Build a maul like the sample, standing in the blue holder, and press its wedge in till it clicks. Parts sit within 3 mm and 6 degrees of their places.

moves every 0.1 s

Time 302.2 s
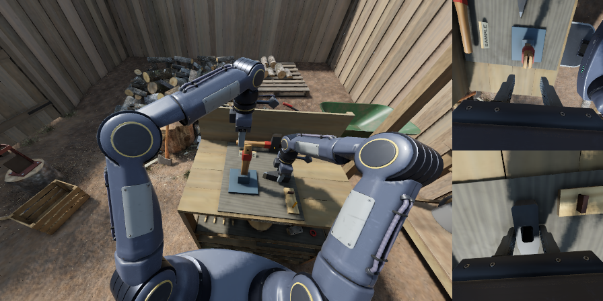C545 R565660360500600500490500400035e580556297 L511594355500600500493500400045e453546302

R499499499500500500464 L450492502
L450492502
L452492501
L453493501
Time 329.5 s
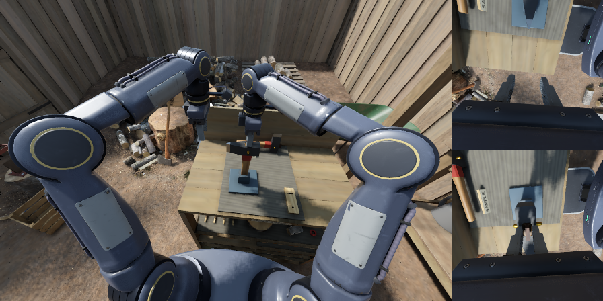C545 R521598355500600499494499400016e566547291 L478589357499600500493500400045e436542291

R500493499
R500490499
R500489499
R500490499
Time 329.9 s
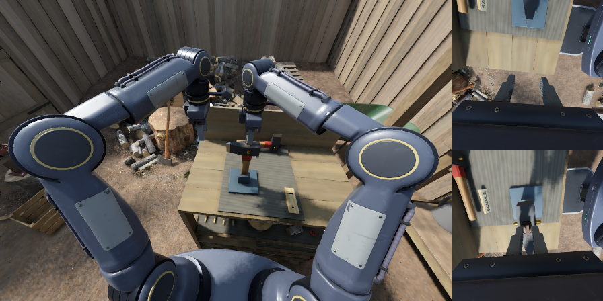C545 R521594355500600499494499400016e565546291 L478589357499600500493500400045e436542291

hold
hold
R500500499501500500483
hold
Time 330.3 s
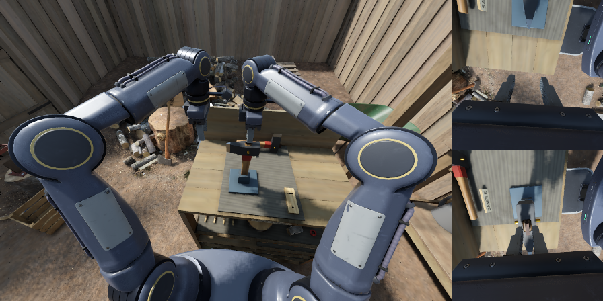C545 R521593355500600499494499400016e565546291 L478589357499600500493500400045e436542291

hold
hold
hold
hold
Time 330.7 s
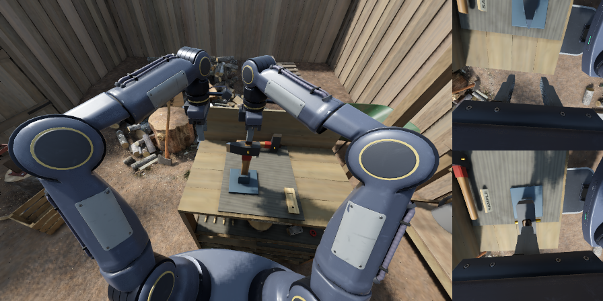C545 R521593355500600500494500400000e565546291 L478589357499600500493500400045e436542291

hold
hold
R500502499
R500505499
R501507498
